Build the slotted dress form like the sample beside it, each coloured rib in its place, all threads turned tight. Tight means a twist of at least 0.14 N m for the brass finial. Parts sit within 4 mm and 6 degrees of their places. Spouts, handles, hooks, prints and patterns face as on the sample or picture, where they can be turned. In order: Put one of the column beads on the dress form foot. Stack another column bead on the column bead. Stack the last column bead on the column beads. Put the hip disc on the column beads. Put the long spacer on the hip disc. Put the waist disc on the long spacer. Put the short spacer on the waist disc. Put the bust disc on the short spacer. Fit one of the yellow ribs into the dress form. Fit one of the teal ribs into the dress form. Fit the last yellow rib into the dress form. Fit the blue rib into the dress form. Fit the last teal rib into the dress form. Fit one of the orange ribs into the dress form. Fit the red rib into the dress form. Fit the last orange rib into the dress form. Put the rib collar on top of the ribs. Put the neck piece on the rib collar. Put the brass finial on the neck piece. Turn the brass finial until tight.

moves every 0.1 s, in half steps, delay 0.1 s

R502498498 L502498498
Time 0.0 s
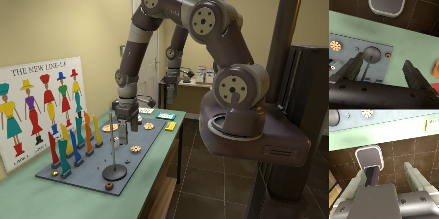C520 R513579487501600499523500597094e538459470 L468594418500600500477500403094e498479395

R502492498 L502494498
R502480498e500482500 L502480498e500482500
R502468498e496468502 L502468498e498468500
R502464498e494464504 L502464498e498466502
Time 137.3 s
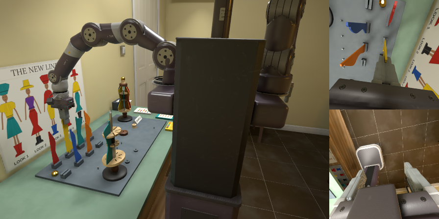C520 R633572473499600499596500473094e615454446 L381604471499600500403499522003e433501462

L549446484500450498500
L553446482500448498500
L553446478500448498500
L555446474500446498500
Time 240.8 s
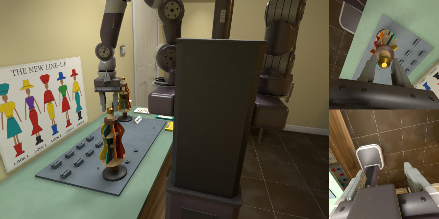C520 R633573473499600499596500473094e611457442 L446575437500600500401500483037e475454442

L502498500498384500500
L502498500500382500500
L502500500500382500500
L502500500500382500500
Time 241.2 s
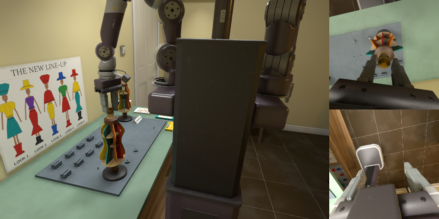C520 R633573473499600499596500473094e611457442 L447575438500600500450500414037e475454442

L500500500500384500500
L500498500498384500500
L502498502498382500500
L502498502500382500500
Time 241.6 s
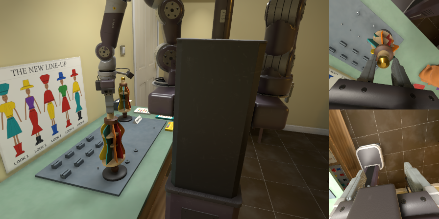C520 R633573473499600499596500473094e611457442 L447575437500600500533500406037e475454442

L500500500500382500500
L500500500500382500500
L500500502500382500500
L500498502500384500500
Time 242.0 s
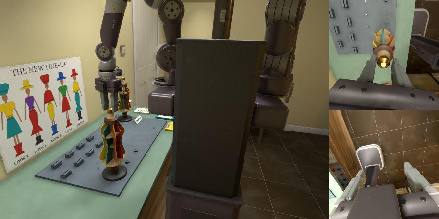C520 R633573473499600499596500473094e611457442 L447575438500600500593500464037e475454442

L500498500498384500500
L502498500498384500500
L502500500500392500500
L502500500500406500500
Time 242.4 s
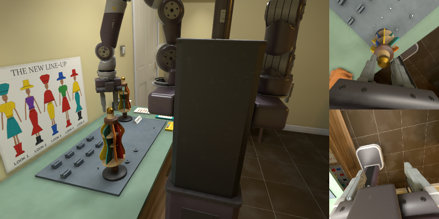C520 R633573473499600499596500473094e611457442 L447575438500600500588500547037e475454442

L500498500500432500500
L500498500498458500463
L500500500498480500500
L502500502500494500500
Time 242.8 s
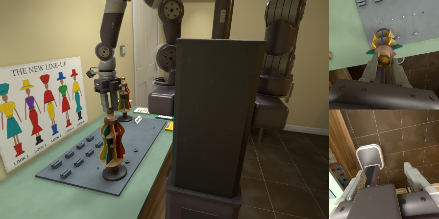C520 R633573473499600499596500473094e611457442 L446575438500600500559500581027e474454442

L502500502
L502500502500502500500
L502500502500514500500
L502500502500530500500
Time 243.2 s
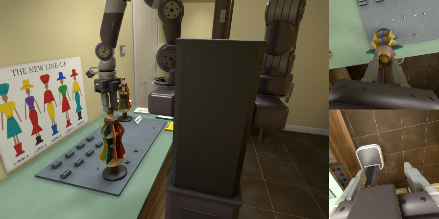C520 R633573473499600499596500473094e611457442 L447575438500600500559500580027e474454442

L502500502500556500500
L502500502502580500500
L502500502502602500500
L502500502502614500500
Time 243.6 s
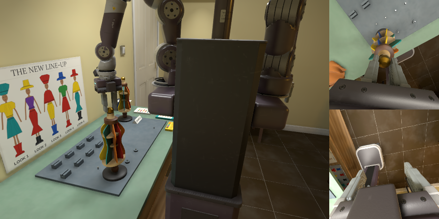C520 R633572473499600499596500473094e611457442 L446575438500600500589500545027e474454442

L502500502502618500500
L504500502502618500500
L504500502500618500500
L504500500500618500500
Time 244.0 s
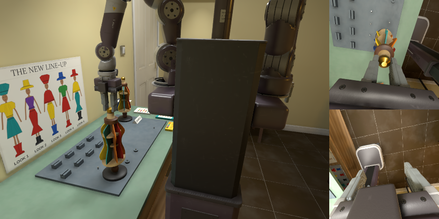C520 R633572473499600499596500473094e611457442 L446575438500600500592500461027e475454442

L502500500500618498500
L502500500502618498500
L504500500502618498500
L504500500502618500500
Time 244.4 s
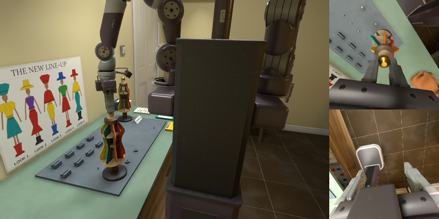C520 R633572473499600499596500473094e611457442 L446575438500600500530500405027e474454442

L504500500502616500500
L504500500502616500500
L504500500502618500500
L502500500500618500500
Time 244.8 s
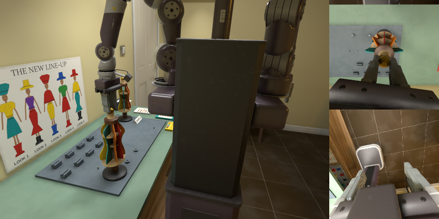C520 R633573473499600499596500473094e611457442 L446575438500600500447500415027e474454442

L502500500500618500500
L502500500502618498500
L502500498502618498500
L502500498500618500500
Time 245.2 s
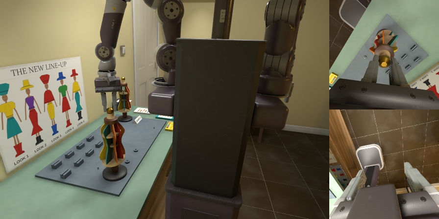C520 R633573473499600499596500473094e611457442 L446575438500600500401500486027e474454442

L502500498500616500500
L502500498500616500500
L502500498502608500500
L502500500502594500500
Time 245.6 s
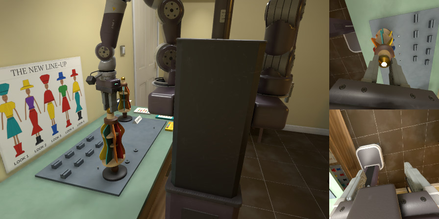C520 R633573473499600499596500473094e611457442 L446575438500600500425500566027e474454442

L502500500500568500500
L502500500500542500500
L502500500500520500500
hold
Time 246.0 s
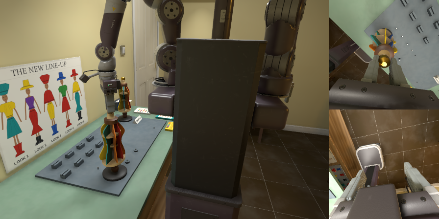C520 R633573473499600499596500473094e611457442 L447575438500600500460500592027e474454442

L500500500500502500500
hold
hold
hold
L502498500500500500510
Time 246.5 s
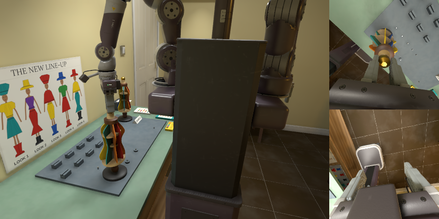C520 R633573473499600499596501473094e611457442 L447575438500600500462500592027e474454442

hold
hold
L500498500
L500498500500498500500
L500498500500486500500
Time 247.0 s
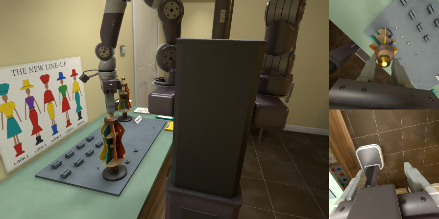C520 R633573473499600499596500473094e611457442 L447575438501600500462500592037e474454442

L500500500500470500500
L500500500500444500500
L502498500500420500500
L502498500500400500500
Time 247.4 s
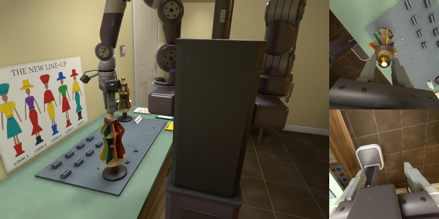C520 R633573473499600499596500473094e611457442 L446575438501600500441500581037e474454442

L502500500498388500500
L500500498498384500500
L500498500498384500500
L502498500498384500500
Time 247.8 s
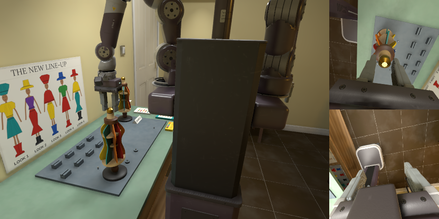C520 R633573473499600499596500473094e611457442 L447575438500600500401500516037e474454442

L502500500500382500500
L502500500500382500500
L500498500498384500500
L500498500498384500500
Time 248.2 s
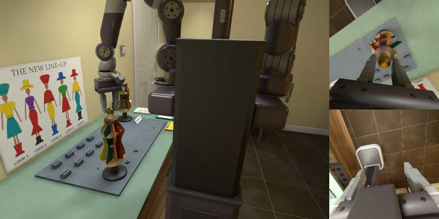C520 R633573473499600499596500473094e611457442 L447575438500600500424500435037e474454442

L502500500500382500500
L502500500500382500500
L502498500500382500500
L500498502500384500500
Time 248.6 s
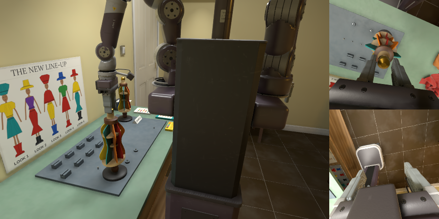C520 R633573473499600499596500473094e611457442 L447575438500600500501500400037e474454442

L500498502498384500500
L500500500498382500500
L502500500500382500500
L502498502500384500500
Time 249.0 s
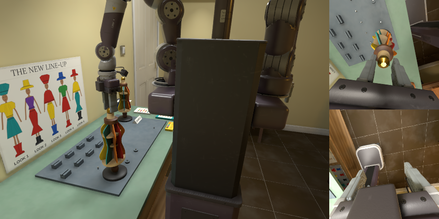C520 R633573473499600499596500473094e611457442 L447575438500600500577500436037e474454442

L500498502500384500500
L500500500498382500500
L500500500498384500500
L500498500500394500500
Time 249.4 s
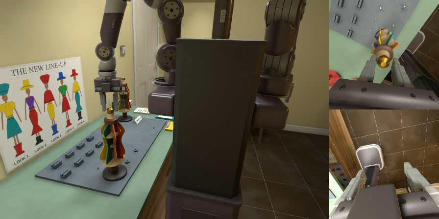C520 R633573473499600499596500473094e611457442 L447575438500600500599500517037e474454442

L502498500500406500500
L502498500500432500500
L500500500498458500463
L500500500498480500500
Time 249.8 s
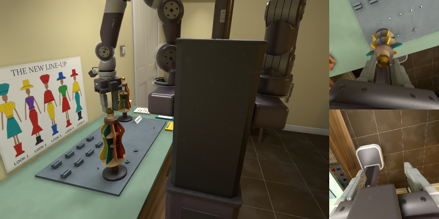C520 R633573473499600499596500473094e611457442 L447575438500600501567499575037e474454442

L502500502500494500500
hold
L502500502500502500500
L502500502500514500500
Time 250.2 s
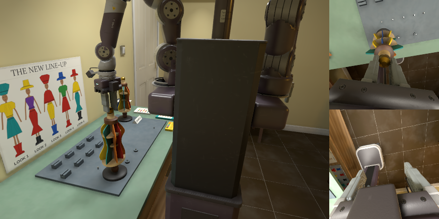C520 R633572473499600499596500473094e611457442 L447575438500600500559500580027e474454442

L502500502500530500500
L502500502500556500500
L502500502502580500500
L502500502502600500500
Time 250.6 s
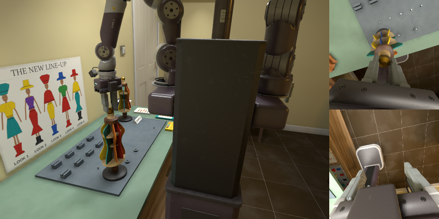C520 R633572473499600499596500473094e611457442 L447575438500600500576500565027e474454442

L502500502502612500500
L502500502502618500500
L504500502502618500500
L504500502500618500500
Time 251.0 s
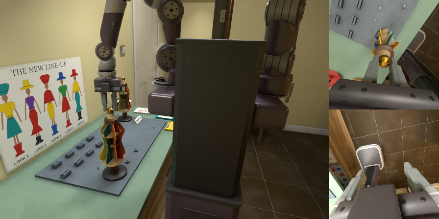C520 R633572473499600499596500473094e611457442 L446575438500600500600500493027e474454442

L504502502500618500500
L502502500502618498500
L502502500502618498500
L504502500502618500500
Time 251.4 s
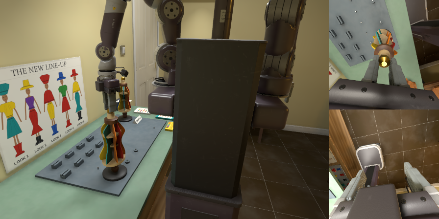C520 R633573473499600499596500473094e611457442 L446575438500600500559500419027e474454442

L504502500500618500500
L504502500500618500500
L504502500500618500500
L504502500500618498500
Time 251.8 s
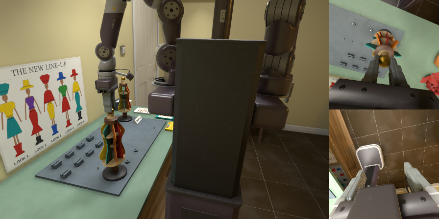C520 R633573473499600499596500473094e611457442 L446575438500600500477500403027e474454442

L504502500500616498500
L504502498502608498500
L504502498502598498500
L504502500500580500500
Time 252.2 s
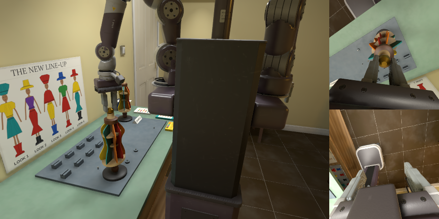C520 R633573473499600499596500473094e611457442 L446575438500600500413500451027e474454442

L502502500500564500500
L502502500500556498500
L502502500500554498500
L502502500500554500500
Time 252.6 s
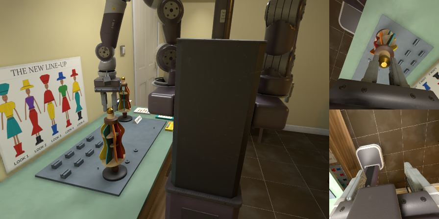C520 R633573473499600499596500473094e611457442 L446575438500600500400500499027e474454442

L502502500502554500500
L502502500502554500500
L502502500500554498500
L502500500500554500500
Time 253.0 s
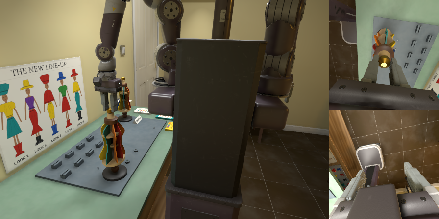C520 R633573473499600499596500473094e611457442 L446575438500600501407500536028e474454442

L502500500500552500500
L502500500500552500500
L502500500500554500500
L502500500500552500500
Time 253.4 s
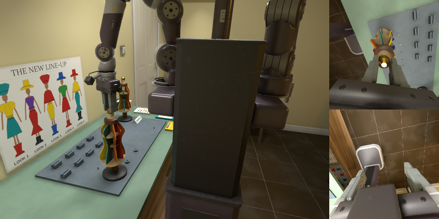C520 R633573473499600499596500473094e611457442 L446575438500600500427500568027e474455442

L502500500500550500500
L502500500500544500500
L500500500500534500500
L500500500500520500500
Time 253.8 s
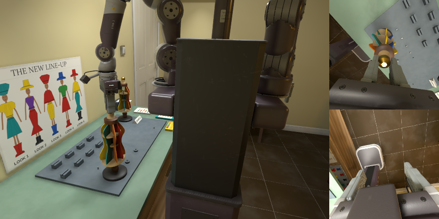C520 R633573473499600499596500473094e611457442 L447575438500600500455500589028e474455442

hold
hold
L500498500
L500494500500500500521
hold
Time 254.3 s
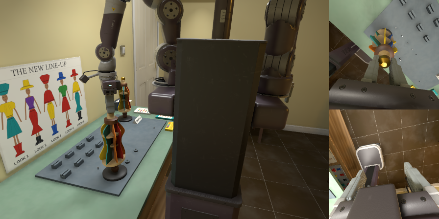C520 R633573473499600499596500473094e611457442 L447575438500600500463500593027e474455442

hold
hold
L502498500
L502488500
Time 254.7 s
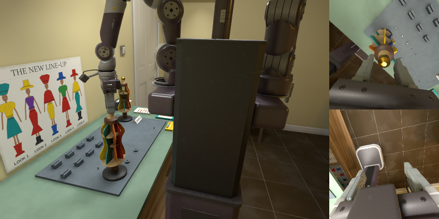C520 R633573473499600499596500473094e611457442 L446575438500600500463500593048e474454442

L502474500
L508454498
L518438495
L544440488
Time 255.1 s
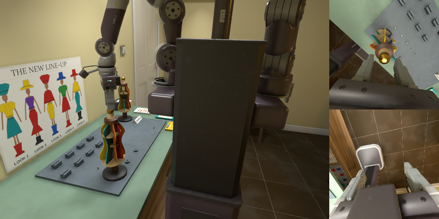C520 R633572473499600499596500473094e611457442 L447569438500600500463500593048e480451443

Re500502500 L569452480e582468505
L573466481498500498500
L557478486
L528490493
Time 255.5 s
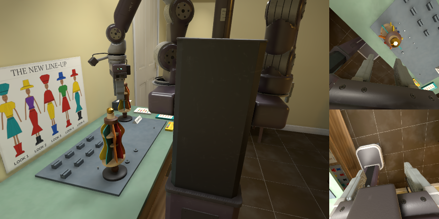C520 R633573473499600499596500473094e611457442 L459559434500600500463500593048e497445445

hold
hold
hold
hold
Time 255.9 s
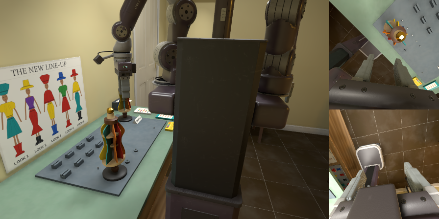C520 R633573473499600499596500473094e611457442 L463558434500600499463501593048e501444445

hold
hold
hold
hold
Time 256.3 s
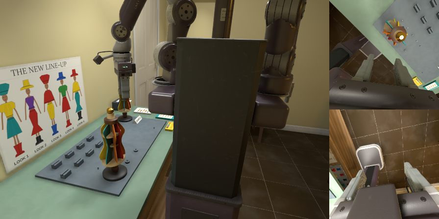C520 R633573473499600499596501473094e611457442 L463558434501600499463501593048e501444445

hold
hold
hold
hold
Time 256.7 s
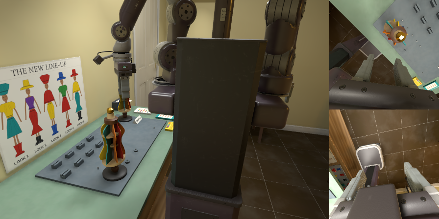C520 R633573473499600499596501473094e611457442 L462558434501600499463501593048e501444445

hold
hold
hold
hold
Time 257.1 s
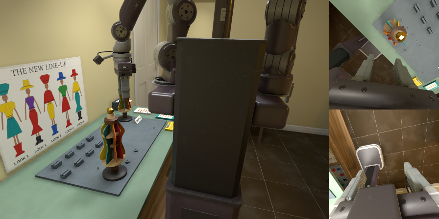C520 R633573473499600499596501473094e611457442 L463558434501600499463501593048e501444445

done
